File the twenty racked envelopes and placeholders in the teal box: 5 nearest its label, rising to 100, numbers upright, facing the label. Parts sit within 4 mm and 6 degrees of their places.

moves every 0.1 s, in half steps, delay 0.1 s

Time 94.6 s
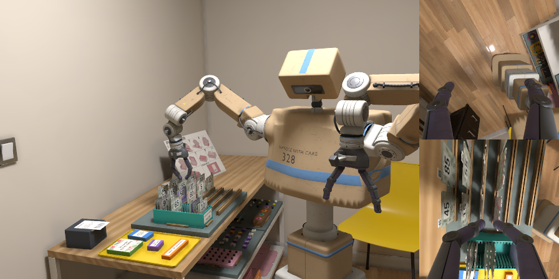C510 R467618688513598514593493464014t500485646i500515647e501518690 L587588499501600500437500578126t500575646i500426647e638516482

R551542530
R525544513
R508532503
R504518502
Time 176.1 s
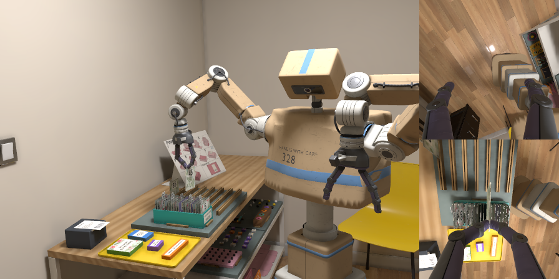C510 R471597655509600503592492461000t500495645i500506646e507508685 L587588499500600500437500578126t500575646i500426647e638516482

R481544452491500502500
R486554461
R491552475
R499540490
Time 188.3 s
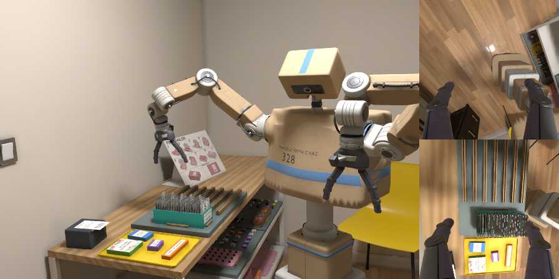C510 R453593670515598514591492459126t500426646i500574647e496511671 L587588499501600500437500578126t500575646i500426647e638516482

hold
hold
hold
hold
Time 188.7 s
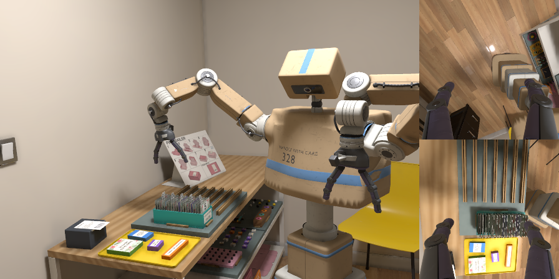C510 R453593670515598514591492459126t500426646i500574647e496511671 L587588499500600500437500578126t500575646i500426647e638516482

hold
hold
hold
hold
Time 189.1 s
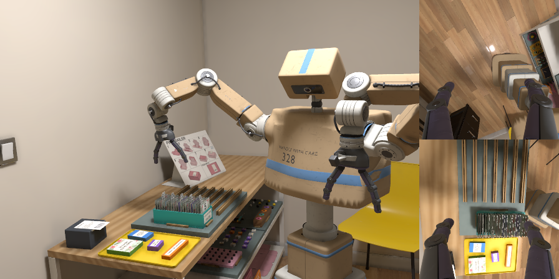C510 R453593670515598514591492459126t500426646i500574647e496511671 L587588499500600500437500578126t500575646i500426647e638516482

done
